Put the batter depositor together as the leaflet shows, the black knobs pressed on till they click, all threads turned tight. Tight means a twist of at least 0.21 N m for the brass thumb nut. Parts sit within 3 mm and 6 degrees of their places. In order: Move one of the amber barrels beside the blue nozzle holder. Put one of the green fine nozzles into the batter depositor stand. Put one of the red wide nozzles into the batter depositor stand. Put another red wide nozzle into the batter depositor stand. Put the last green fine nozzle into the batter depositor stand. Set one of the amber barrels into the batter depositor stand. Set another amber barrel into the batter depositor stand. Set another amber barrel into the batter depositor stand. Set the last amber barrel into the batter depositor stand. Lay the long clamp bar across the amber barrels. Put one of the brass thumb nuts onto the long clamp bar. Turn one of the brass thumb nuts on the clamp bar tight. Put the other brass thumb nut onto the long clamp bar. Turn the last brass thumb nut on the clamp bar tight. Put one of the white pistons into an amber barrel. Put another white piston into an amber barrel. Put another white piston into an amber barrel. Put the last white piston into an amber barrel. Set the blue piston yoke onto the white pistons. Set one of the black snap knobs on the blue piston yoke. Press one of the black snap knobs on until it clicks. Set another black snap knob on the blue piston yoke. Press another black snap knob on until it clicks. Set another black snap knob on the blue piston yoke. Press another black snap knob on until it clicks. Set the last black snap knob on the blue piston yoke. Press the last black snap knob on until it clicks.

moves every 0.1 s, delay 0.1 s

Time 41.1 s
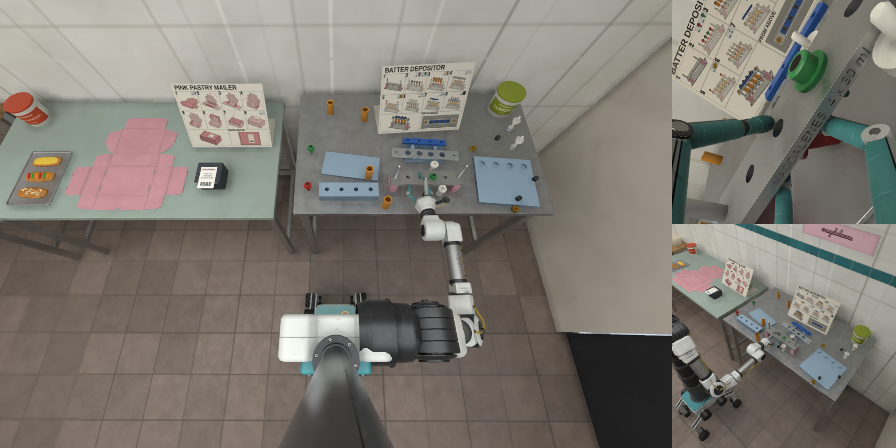C569 R590756404501526597500597474012t500483697i507505696m490506696e601731245 E500569

Rt500506499i500499500m503498499
Rt500505499i501499501m501499500
Rt500503499i503500501m500500501
Rt500502500i504501502m498501501
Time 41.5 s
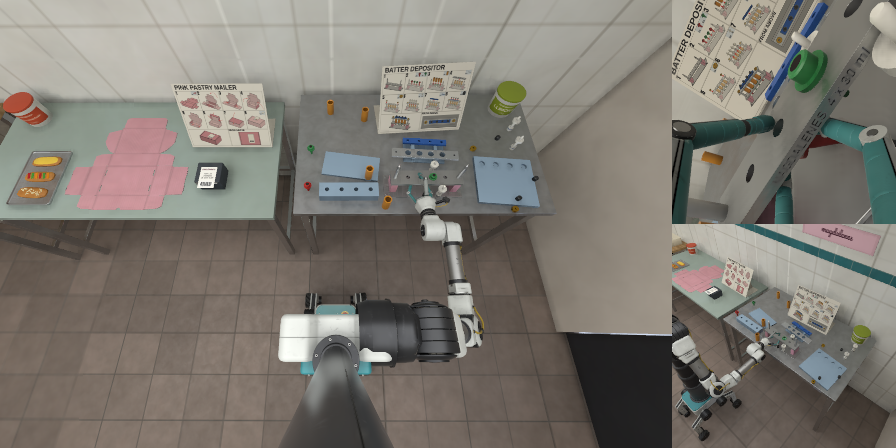C569 R590755404501526597500597474011t500484698i506505696m491506697e601731245 E500569

Rt500501500i505502502m497501501
Rt500500501i505502502m497502501
Ri504501501m497502501
R498500500t500499500i504502501m497503501e500500500
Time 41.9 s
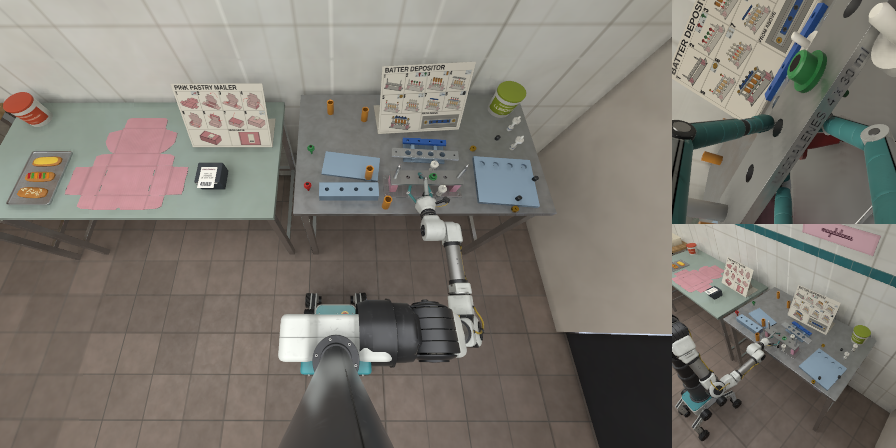C569 R590756404501526597500597474017t500482699i511507698m488506698e601731245 E500569

R497499500t500496500i508504501m494505501e498501500
R496499499t500495500i508504501m493506501e497502500
R496499499t500496500e499501500
Rt500494500i505503500m494506501
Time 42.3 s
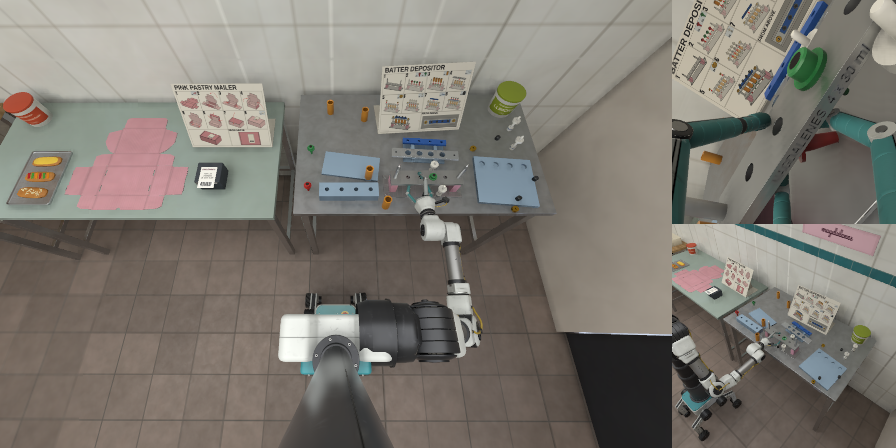C569 R590756404501526597500597474030t500478699i518511699m481509699e599732245 E500569

R497498499501500500500t500496500m496503500
Rm498501500
hold
hold
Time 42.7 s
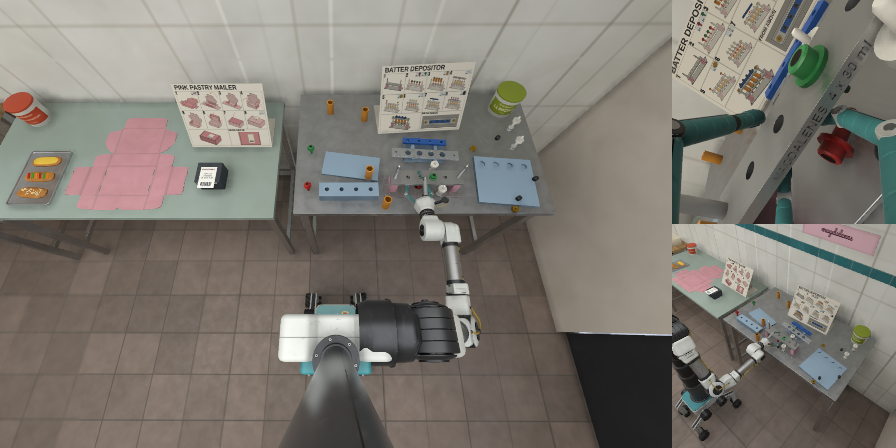C569 R589756404501526597500597474042t500473699i523513699m476514699e599733245 E500569

hold
hold
hold
R497497499t500497500i502501500m498501500
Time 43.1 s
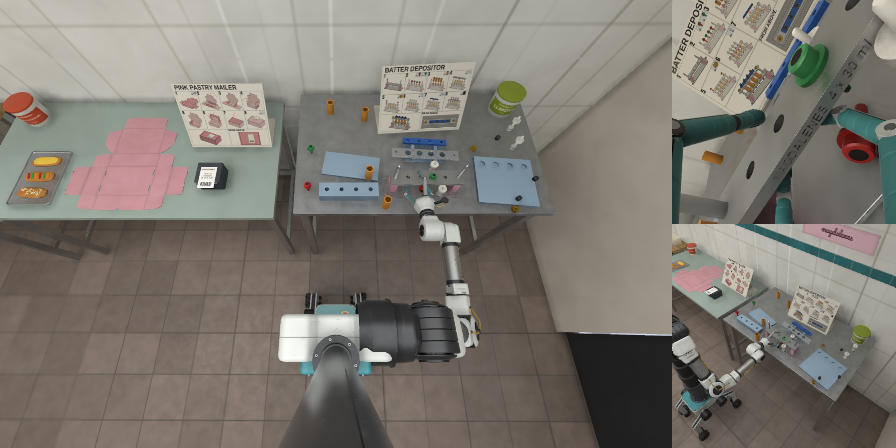C569 R589756404501525597500597475042t500473699i523514699m476514699e598733245 E500569

R496497499499499500500i503502500
R496496499498499499500t500496500i504502500m496502500
R497496498497498499500
R498496497496498498500t500496500i504502500m496502500
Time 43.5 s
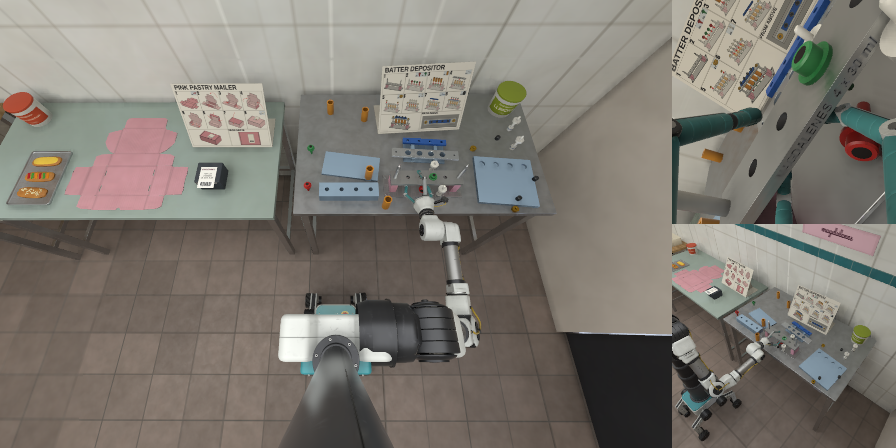C569 R588755404500527596500596473050t500469699i527515699m473515699e599733245 E500569

R499497497495497498500i502501500
R499497497495497498500t500496500i504502500m496502500
R500497496494497498500i502502500m498501500
R500498496494497497500t500495500i504503500m496502500
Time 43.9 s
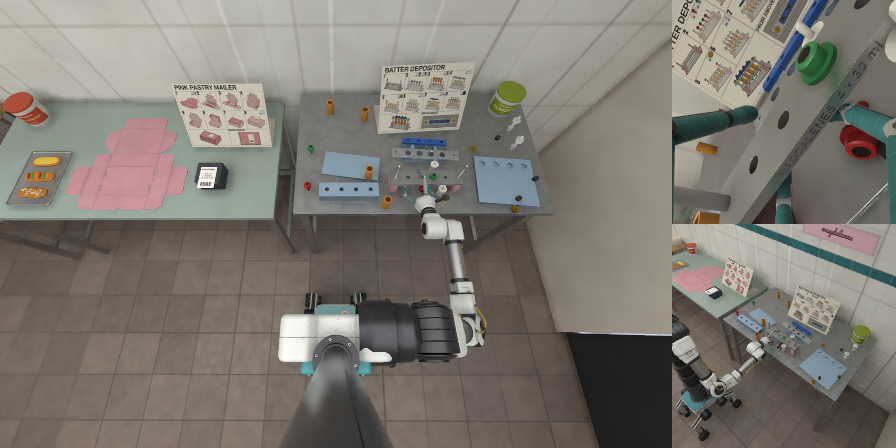C569 R588755403498532595503595468058t500464699i531517699m469518699e602730245 E500569

R500498495494496497500t500497500i502502500m498501500
R500499495493496497500t500495500i504502500m496503500
R501498496493496497500t500498500m497502500
R500498496493496497500t500496500i505502500m495503500
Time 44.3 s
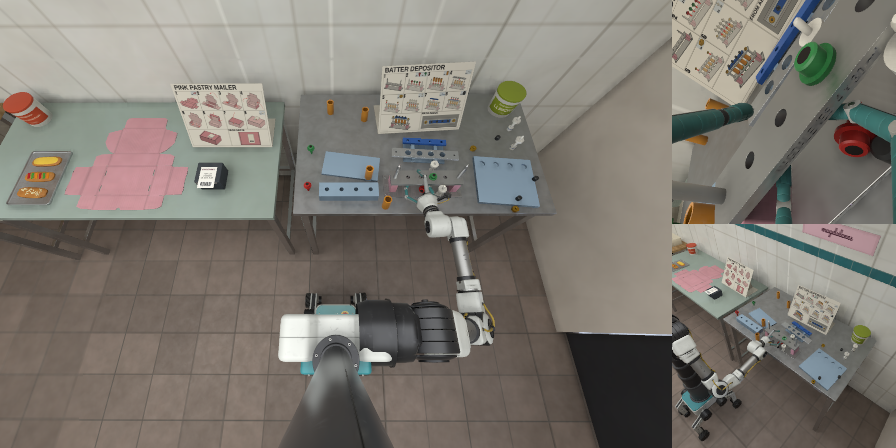C569 R588756402495539592508592462067t500459699i534520699m466520699e607727246 E500569

R500499496494496497500t500498500i503501500m497501500
R500499496494496497500t500495500i504503500m496502500
R499500496494497498500t500497500i502502500m498501500
R498500497495497498500t500495500i504503500m496503500
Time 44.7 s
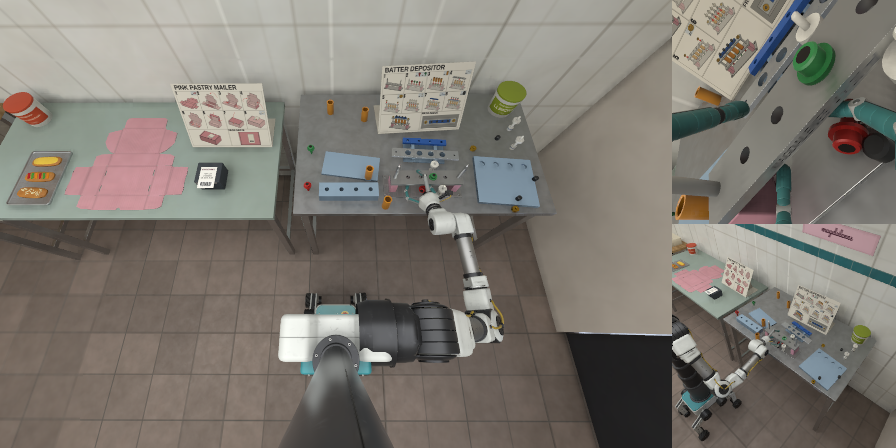C569 R589756401493545589512589456077t500455699i539522699m461522699e612722248 E500569

R498501497496498499500t500498500i502501500m498502500
R497502498497498499500t500495500i505502500m495503500
R497504498
R497502499499499499500
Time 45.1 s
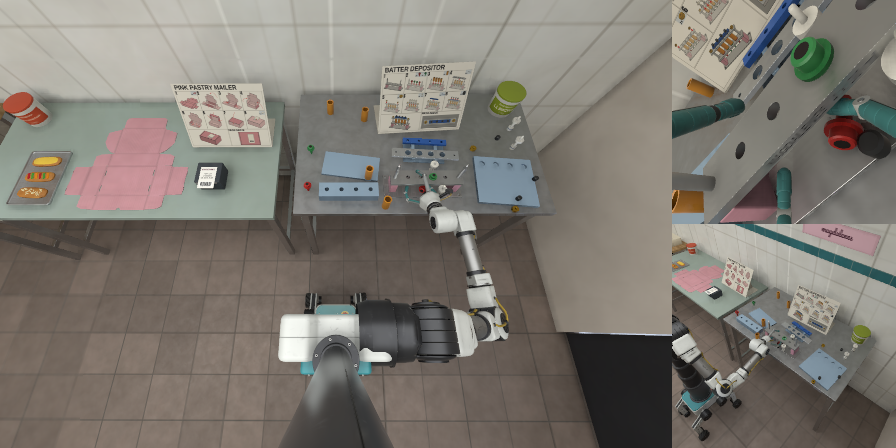C569 R588758400491549587514587452087t500450699i543525699m457525699e614720250 E500569

hold
hold
R499501499
R499504499
R499505498
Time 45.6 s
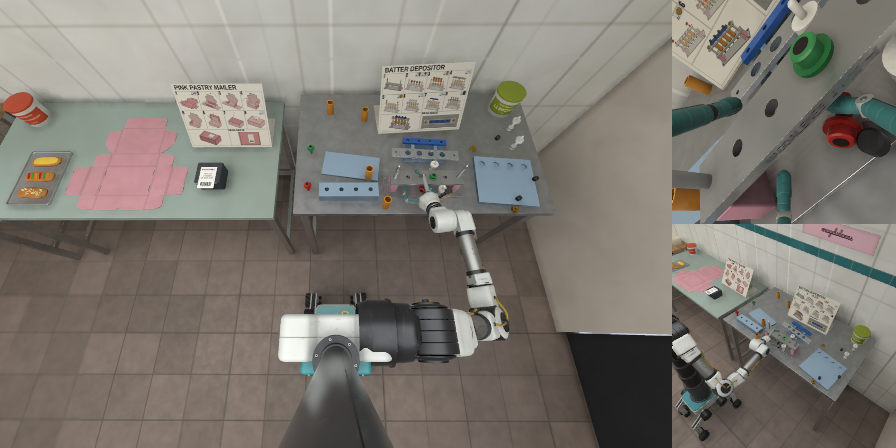C569 R588758400491550586515586452090t500449699i544525699m456526699e614719250 E500569

R498505498
hold
Ri500501500
hold
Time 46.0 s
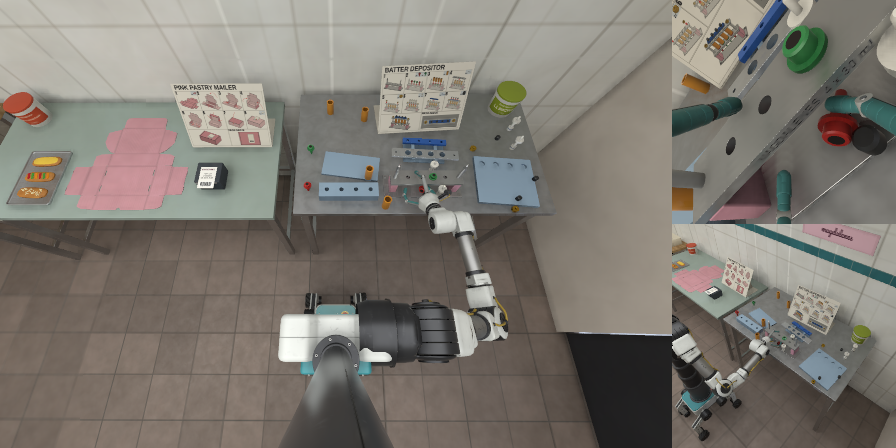C569 R588760400491550586515586452090t500449699i545524699m456526699e614720250 E500569

hold
R499499499i500503500
hold
R497499500i499504500
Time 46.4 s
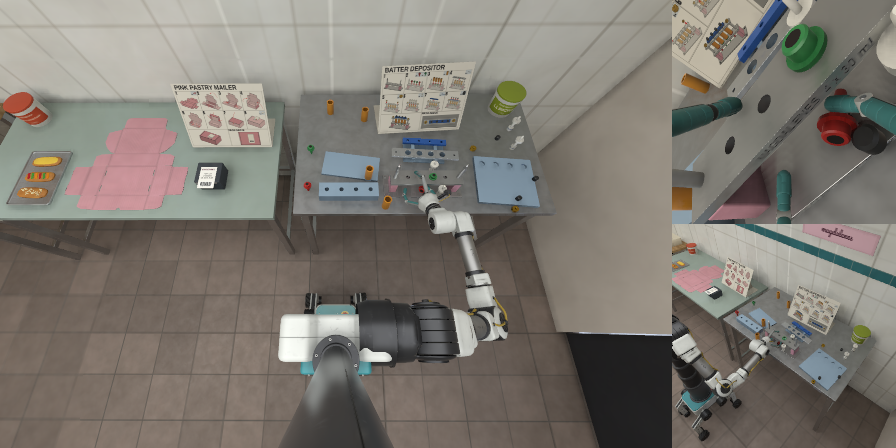C569 R588760400491550586516586452090t500449699i545524699m456526699e614720250 E500569

R495499501
R493500502
R493500502i500504500
R493500502
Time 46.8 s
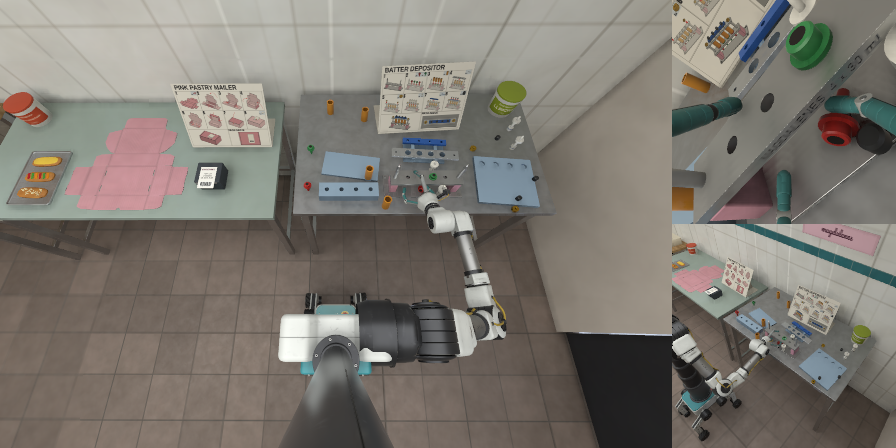C569 R587760401491550586516586452090t500449699i545524699m456526699e613721250 E500569

R494500501i499505500
R495500500i499505501
hold
Ri499506500
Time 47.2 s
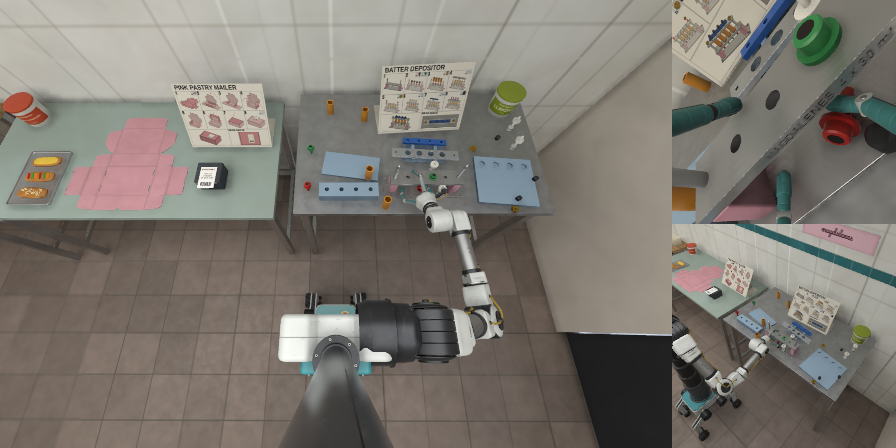C569 R586761401491550586516586452090t500449699i545524700m456526699e612722251 E500569

Ri499506500
hold
Ri498506500
R497500498i498507500
R496500496
R493500494
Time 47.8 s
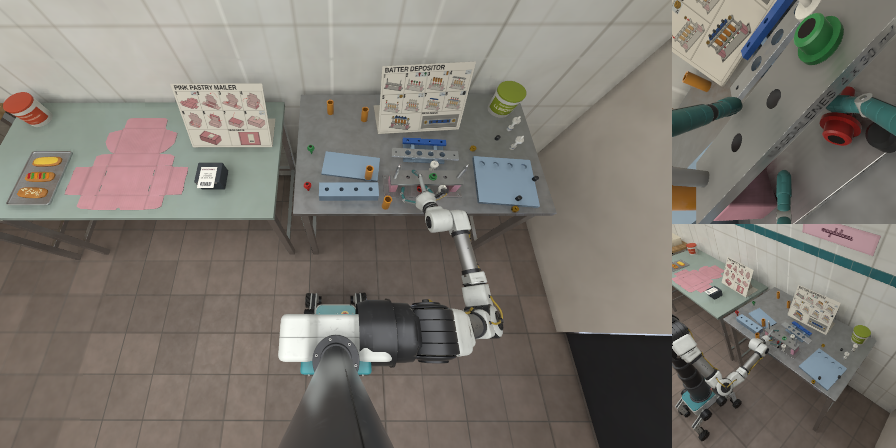C569 R585760401491550586516586452090t500449699i545525700m456526699e612722251 E500569

R492500491
R490500490i498507500
R490500489
R489500489
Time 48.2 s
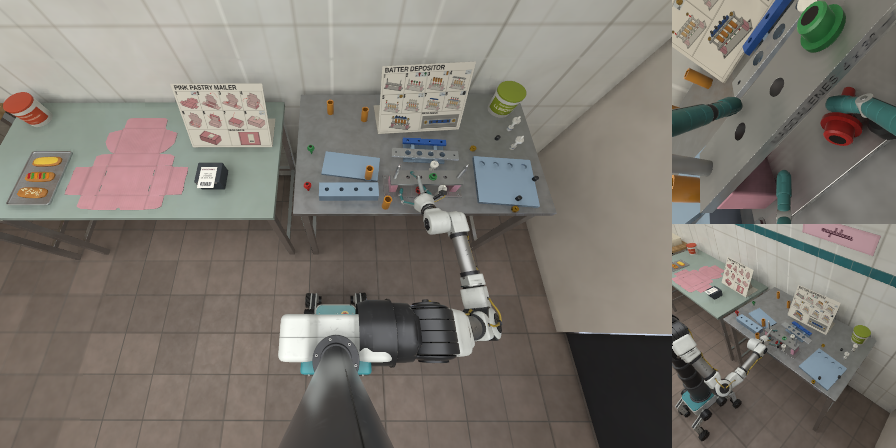C569 R583760399491550586516586452090t500449699i545525700m456526699e611723250 E500569

R489500489
R490500489
R490500490
R492500492i498506499
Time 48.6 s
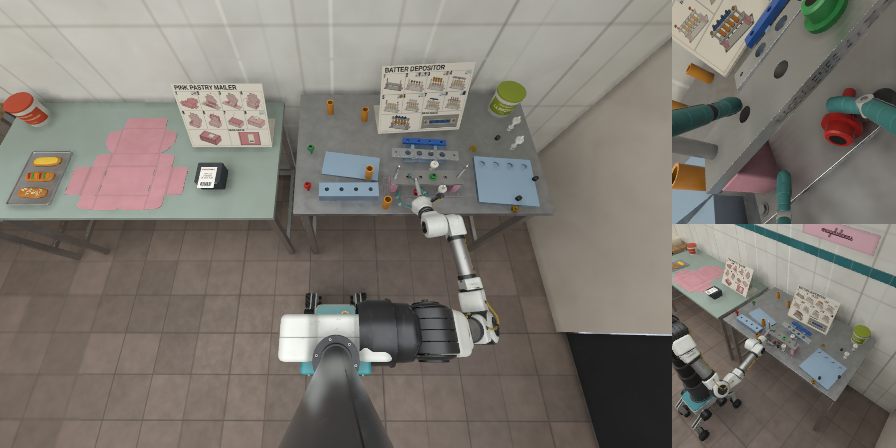C569 R580760396491550586516586452091t500449699i545526700m456526699e609724247 E500569

hold
Ri498505500
hold
hold
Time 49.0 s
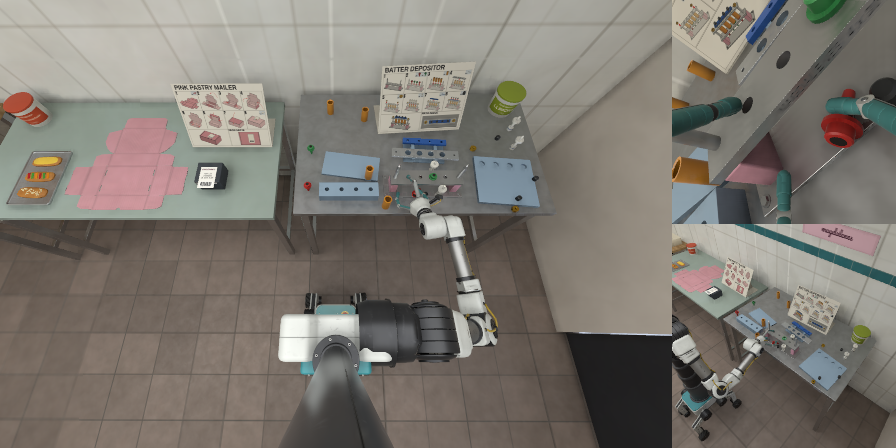C569 R579760395491550586516586452090t500449699i544526699m456526699e609725246 E500569

hold
hold
hold
R499499499i500506500
R499498499
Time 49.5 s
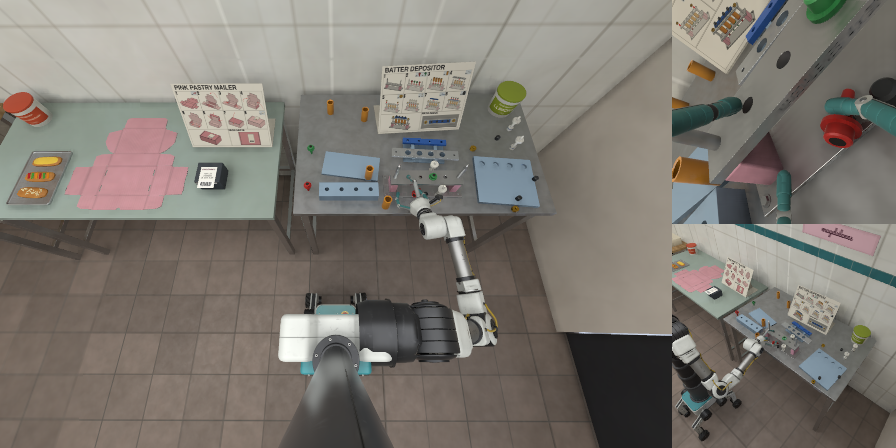C569 R579760395491550586516586452089t500449699i543526699m456526699e608725246 E500569

R499496500i501506500
R500494500t500503500i498501500m502498500
R501489498500499499500t500505500i496497500m504497500
R503485495500498497500t500505500m504498500
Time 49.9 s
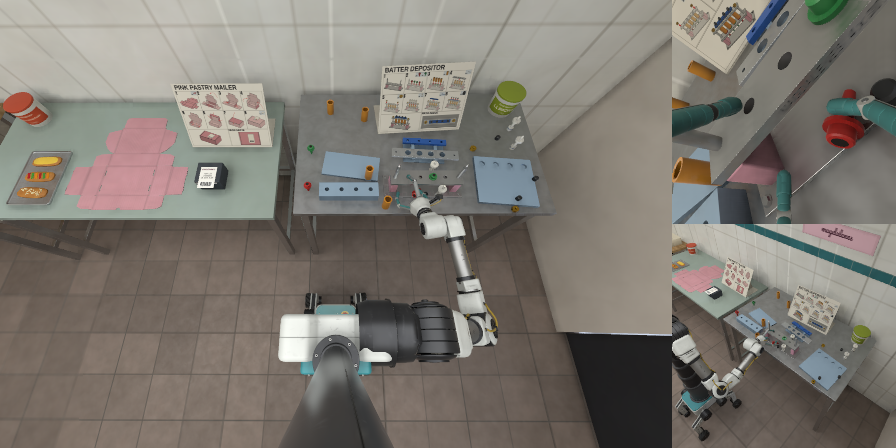C569 R579760395491550586516586451090t500449699i543528699m456525699e609725246 E500569

R507484486499495493500t500505500i497496500m505498500
R510487478499492488500t500507500i495496500m506497500
R511489474498489483500t500511500i490494500m510494500
R509492474498487480500t500512500i490494500m510494500
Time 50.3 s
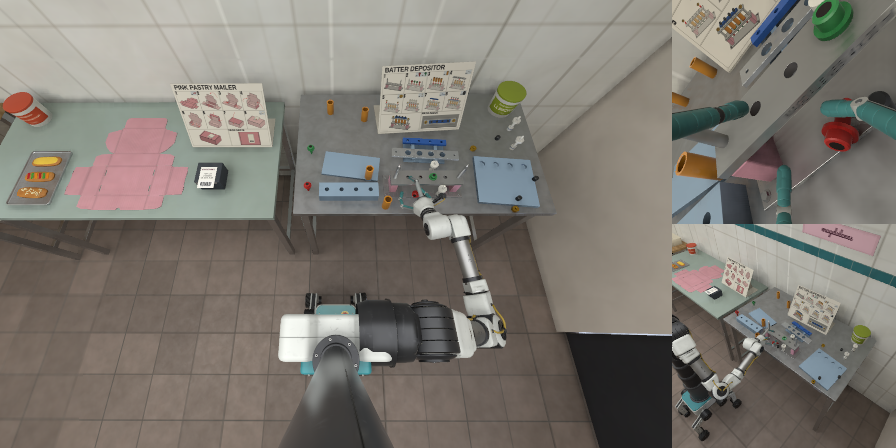C569 R581756391491551585523584452075t500457699i538523699m462522699e614720244 E500569

R506493480498487479500t500512500i490494500m510494500
R503496486498486479500t500502500i498498500m503498500
R501497490498486479500t500506498i492495498m508495498
R500497493498486479500t500503500i497498500m503498500e523466510
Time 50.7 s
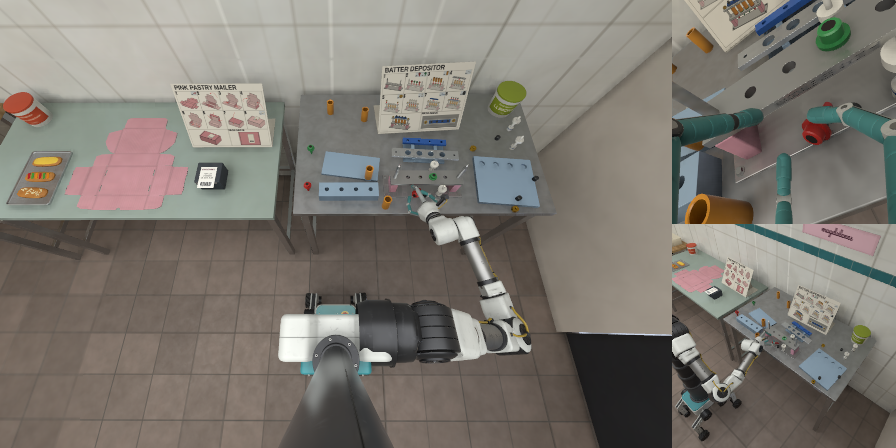C569 R584754385491555583548575455049t500471699i527516699m473515699e623709241 E500569

R499497493498486478500t500502500i498499500m503499500
R500497493498487478500t500505500i494496499m507496499
R499498492498487478500t500501500i499499500m501499500
R499498492497486479500t500505499i494497499m505497499
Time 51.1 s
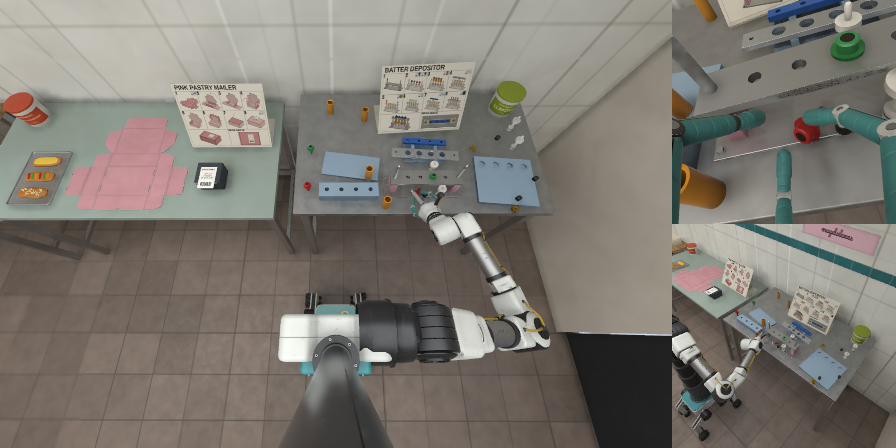C569 R584754382492559580571560463038t500474699i523513699m479512699e629700244 E500569

R499498493497486479500t500497501i503502501m496502501
R499499494497486479500i503502501
R498499494498486479500
R498499495498486479500
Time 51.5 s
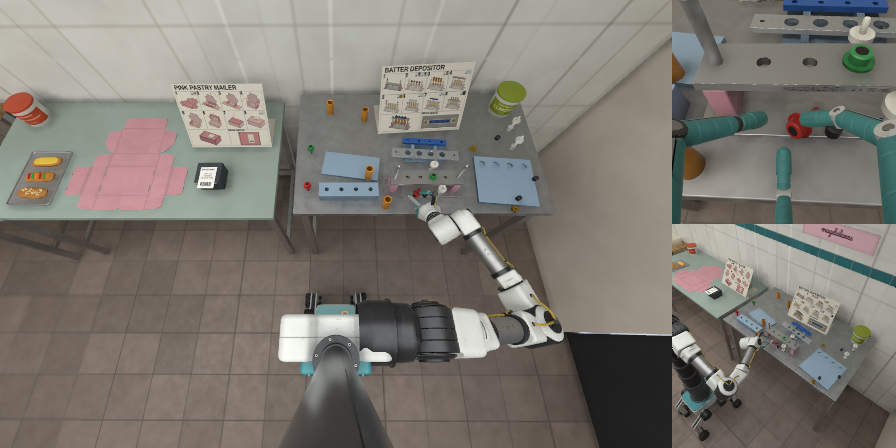C569 R584754380495563577588539474038t500474699i522513699m478512699e633693248 E500569

R498500495498487478500
R498501496498487478500
R498502496498486478500
R497503497498486479500
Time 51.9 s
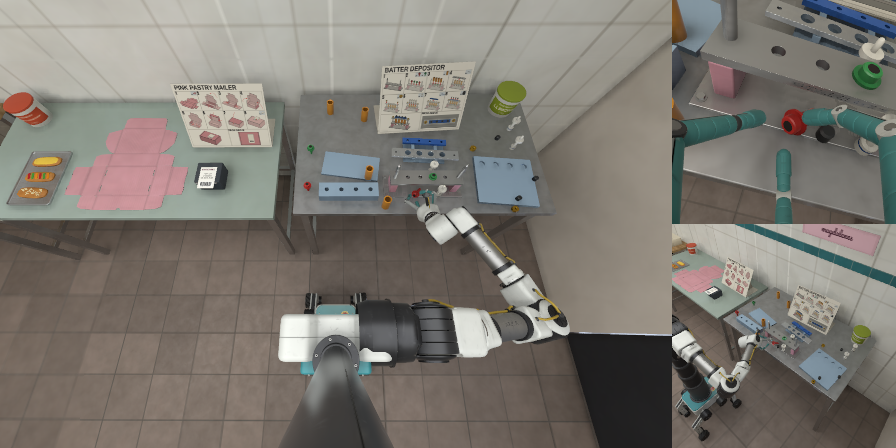C569 R584755379499566576598516488040t500473700i523513699m477513699e634690251 E500569

R497504499498486479500
R496506500498487479500
R496507502498487479500
R496509502498487479500
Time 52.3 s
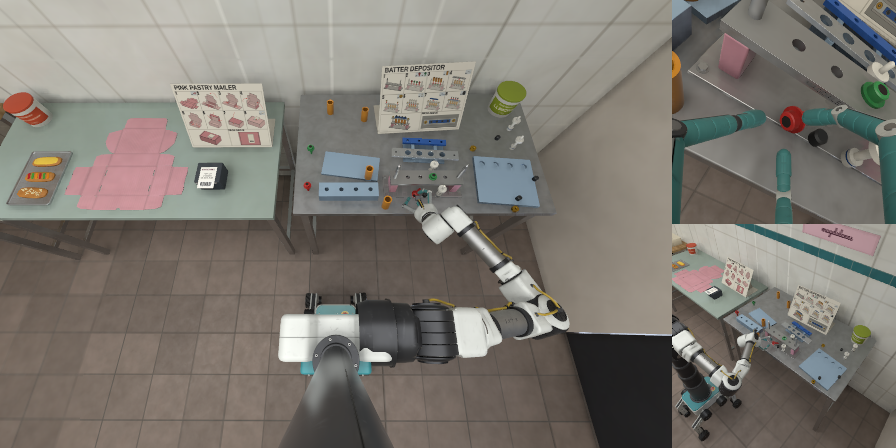C569 R584756378503567574600492503040t500473700i523513699m477513699e634689254 E500569

R496508504498487480500
R496508504498488481500
R497506503498491485500
R497504501499494489500
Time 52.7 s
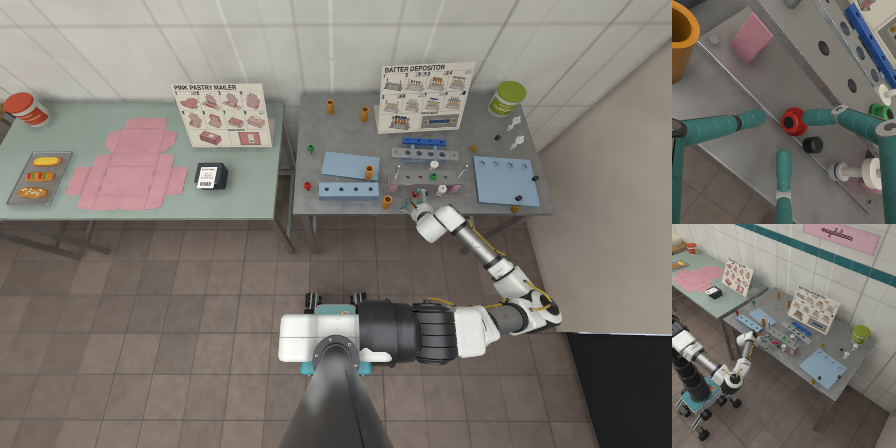C569 R583760379508568573594470518040t500473700i523513699m477513699e633692258 E500569

R498501500
R498500499500498497500
hold
hold
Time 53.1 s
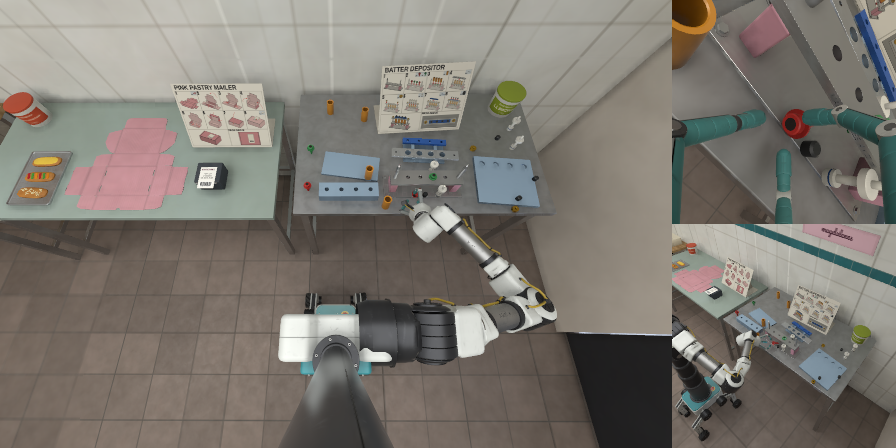C569 R583761380510567573589462523040t500473700i523513699m477513699e632694259 E500569

hold
R500500500499500498500
R500501502499499496500
R500504504498498494500
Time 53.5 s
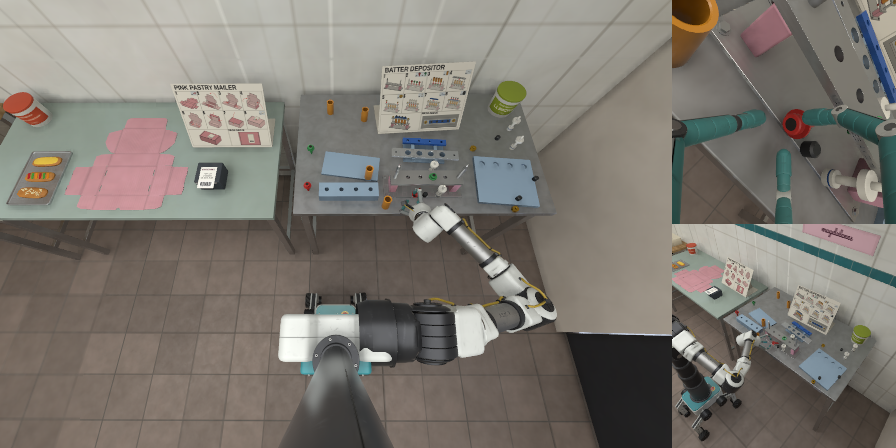C569 R583761380510568573589461524040t500473700i523513699m477513699e632694259 E500569

R500507507497498492500
R501510510
R501512512499499496500
R502511512
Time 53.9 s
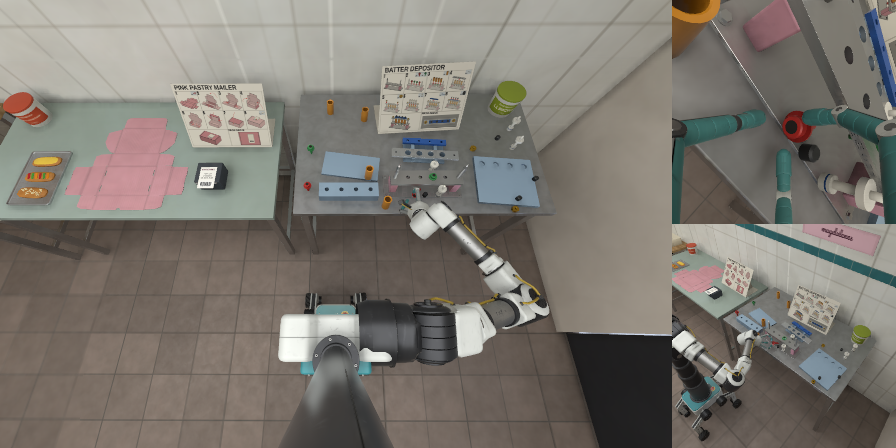C569 R584764383514569571585455527040t500473700i523513699m477513699e630697262 E500569

R501508509
R500504506
hold
hold
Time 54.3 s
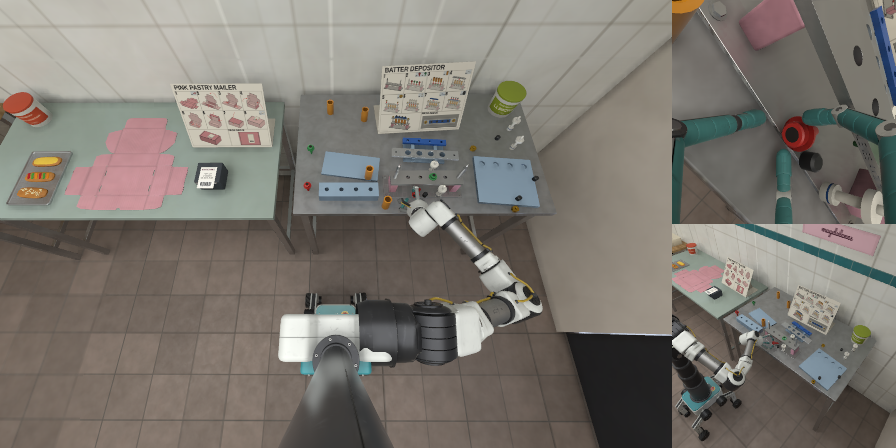C569 R585767386514569571585454527040t500473700i523513699m477513699e628699264 E500569

hold
Rt500503500i498499500m502499500
Rt500505500i496498500m504498500
Rt500505500
Rt500505500i496498500m504498500
Rt500501500i499500500m500501500
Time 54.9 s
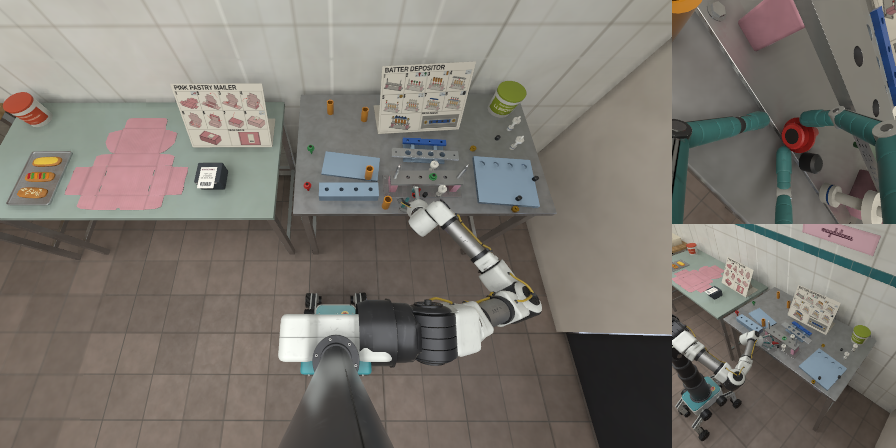C569 R585767386514569571585454527033t500478700i520512699m480511699e628700264 E500569

Rt500504499i495497499m505497499
Rt500508498i490494497m510494497
Rt500510496i486492495m514492495
Rt500507497
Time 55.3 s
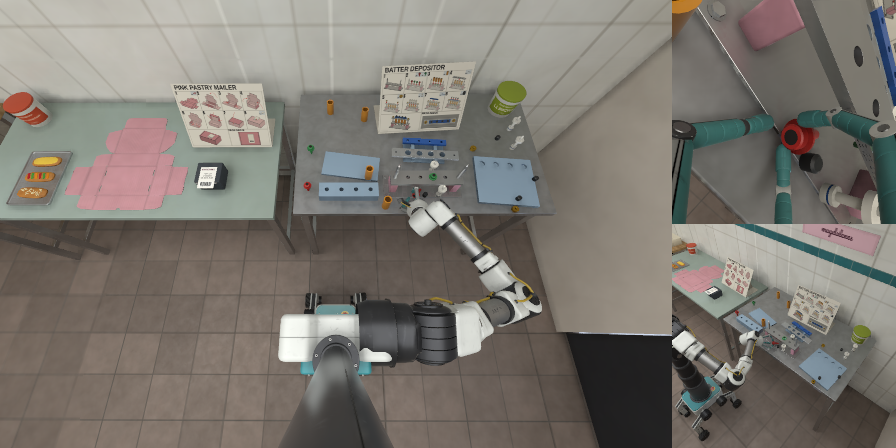C569 R585767386514569571585454527025t500484699i519509699m483508699e628700264 E500569

Rt500493502i499502501m500503501
Ri498504502m500505503
Rm500506503
Rt500499501i497502500
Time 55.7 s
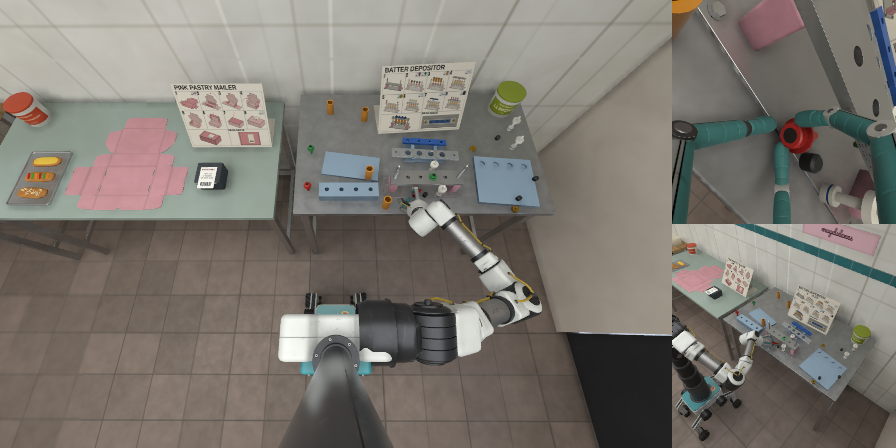C569 R585767386514569571585454527025t500483699i518509700m483508699e628700264 E500569

Ri497500500m502501500
Rm503500499
Ri497499499
Ri496499499m504499498
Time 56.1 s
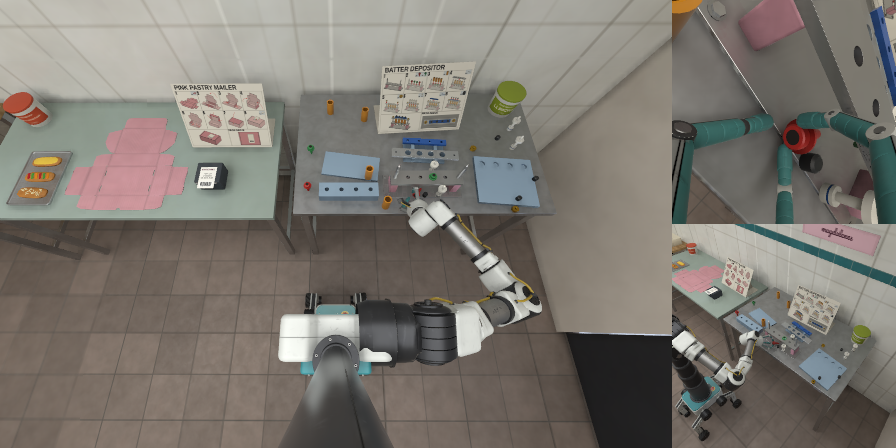C569 R585767386514569571585454527027t500482700i517511701m482511701e628700264 E500569

Ri496499498
Rm504498498
Ri496498499
Ri496498499m505498499
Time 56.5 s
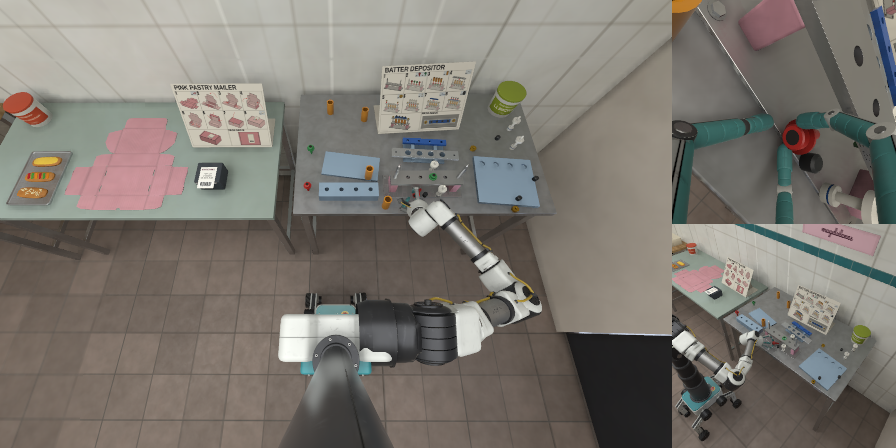C569 R585767386514569571585454527027t500482700i517510700m482511700e628700264 E500569

Ri495498499
hold
R499498498
R498495497m506498498
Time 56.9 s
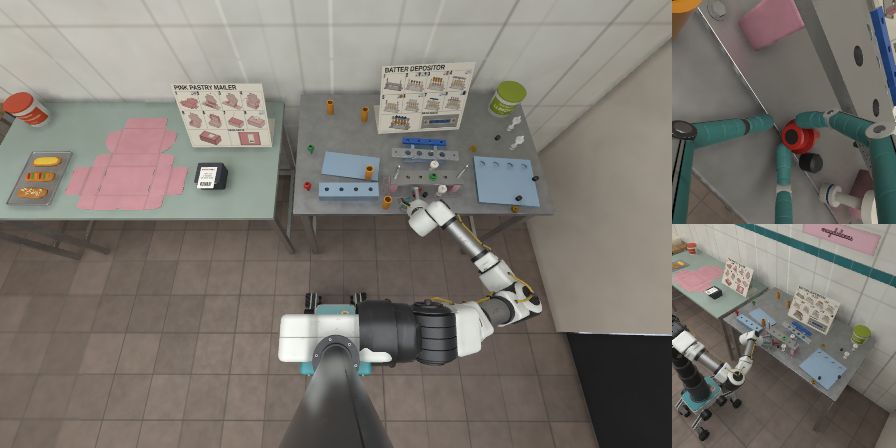C569 R585767386514569571585454527026t500482700i517509700m483510700e628700264 E500569

R496490495500501501500i494499498
R493483489500504504500
R491478484500508507500
R493477484500512511500
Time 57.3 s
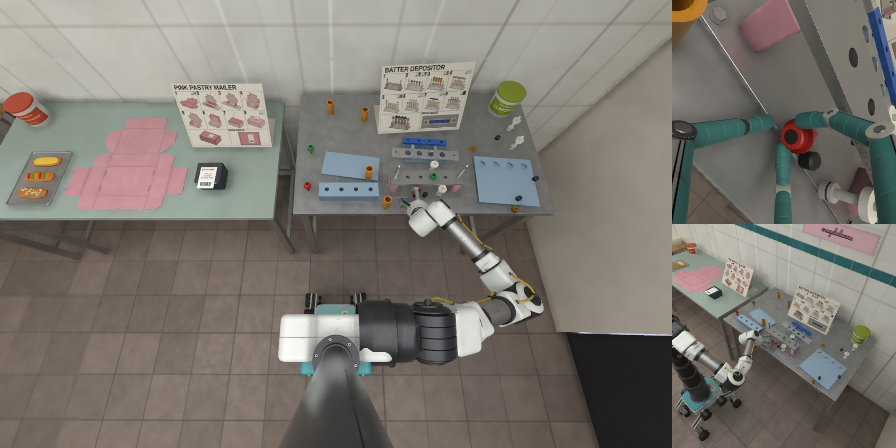C569 R584765384514569571586455526025t500482700i517509700m483509699e628699263 E500569

R496479488500514514500m507500499
R500481492500516517500
R503482495501517518500i494500499
R504481497501518518500i493500498
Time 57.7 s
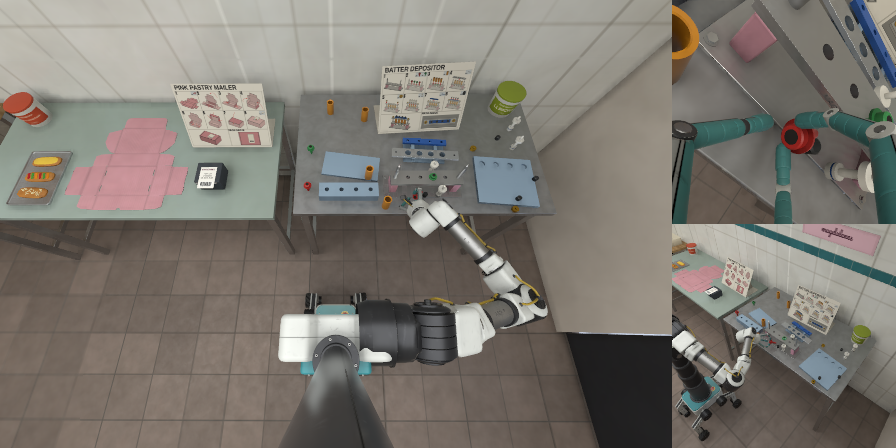C569 R583759380514571569594469513025t500482700i517509699m483509700e629697262 E500569

R504482497501519518500
R504482498500519518500m508499498
R505483498500518518500
R505482499501518518500
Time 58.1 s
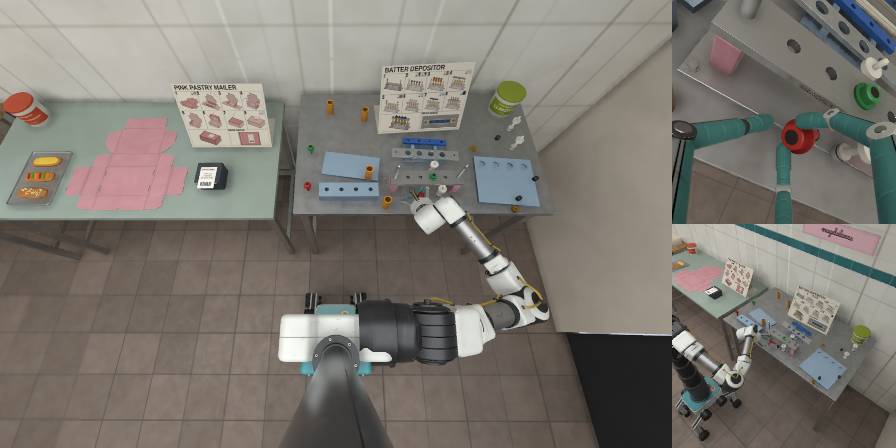C569 R584753379513573567599489493025t500482700i517510699m483509700e630697261 E500569

R506483499501518518500
R506483500501518518500i493499499
R507483502501518518500m509499498
R509482505501518518500i492499499
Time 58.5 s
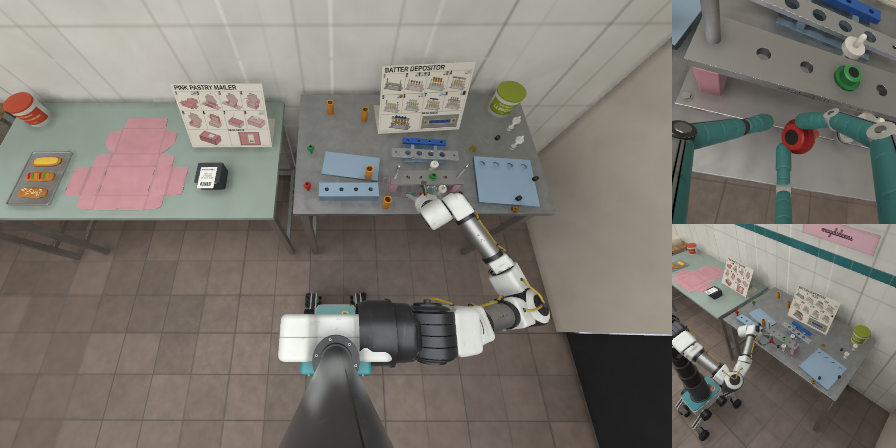C569 R586748379511575565596509473025t500482700i517510699m483509700e630697260 E500569

R511481507501518518500m509499497
R512481509500519518500
R512481511500518518500i491498497
R513482512501518518500e493510504
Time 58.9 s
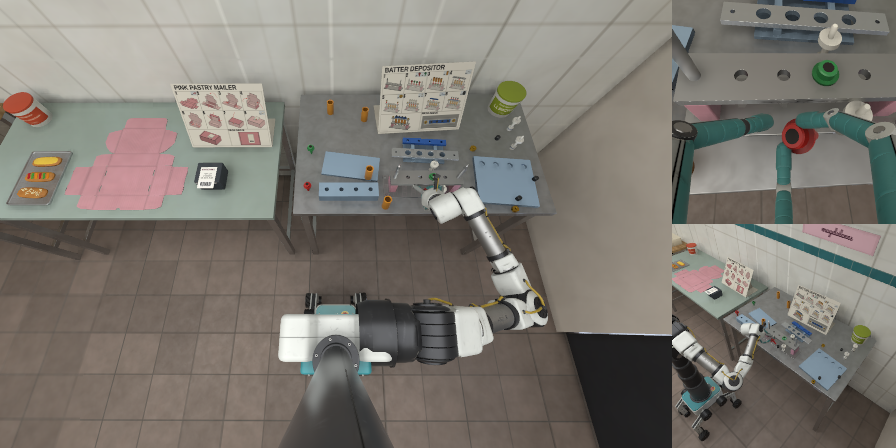C569 R590743381509577563584528454025t500482700i517510700m484509699e629698260 E500569

R514483513501518518500
R514484513501519518500i491498497
R514484513501519518500
R515486514501518518500m509499498
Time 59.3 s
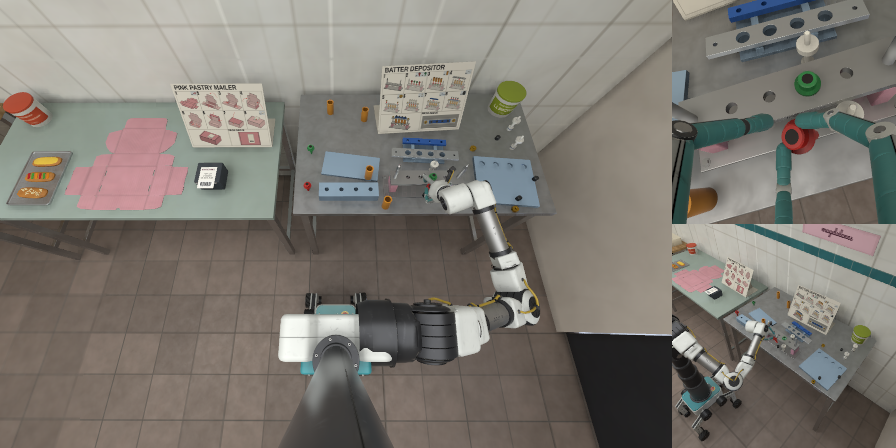C569 R594738385506578562565544439025t500482700i517509700m484509699e627701262 E500569

R517487515501518518500
R523489518501518518500i490498498
R529491523501518518500m510499498
R534495526501518518500
